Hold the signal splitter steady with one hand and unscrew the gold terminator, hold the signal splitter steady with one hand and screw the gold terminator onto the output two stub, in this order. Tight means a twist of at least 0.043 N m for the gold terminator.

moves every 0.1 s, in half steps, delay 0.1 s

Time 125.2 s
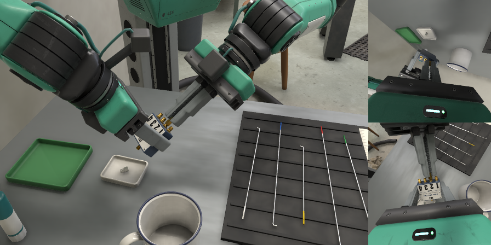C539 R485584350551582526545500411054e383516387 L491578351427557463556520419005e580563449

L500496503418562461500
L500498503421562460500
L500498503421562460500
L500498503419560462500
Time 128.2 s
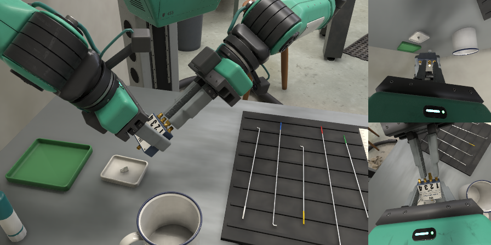C539 R485584350551582526545500411054e383516387 L490578351427557463545500411018e579563449

L500498503581438541500
L502498504582436539500
L502498504582438539500
L499496504579438540500
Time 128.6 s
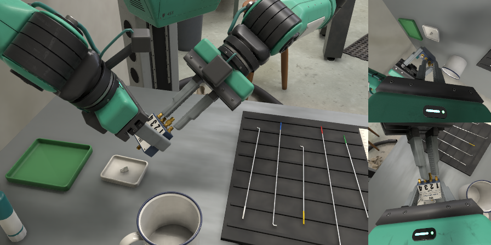C539 R485584350551582526545500411054e383516387 L490578351427557463568560458018e580562449

L500496503581436541500
L500496503581438541500
L500498503581438541500
L499500504581438541500
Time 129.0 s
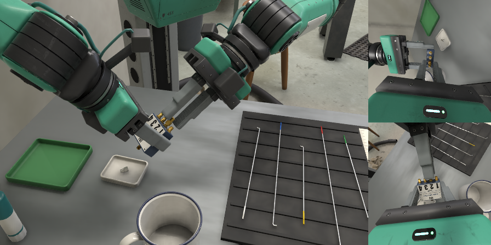C539 R485584350551582526545500411054e383516387 L490578351426557463547582533018e581560449

L500498503581438541500e496500499
L500496503582438539500
L499498504581438538500
L500498503579438540500
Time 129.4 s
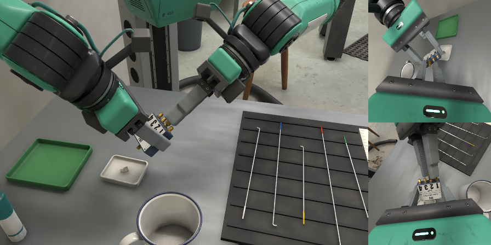C539 R485584350551582526545500411054e383516387 L490578351427557463496551586018e581559449

L500498503581438541500
L500496503581438541500
L499496504575442539500
L502498504548464523500
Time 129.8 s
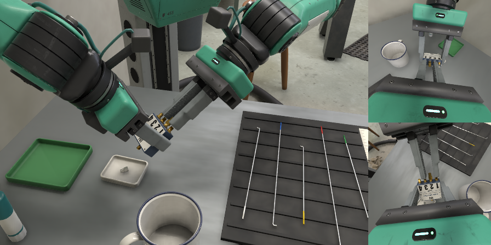C539 R485584350551582526545500411054e383516387 L490578350427557463448488584018e582556448

hold
L500498503502498501500
hold
L499498504500500500494
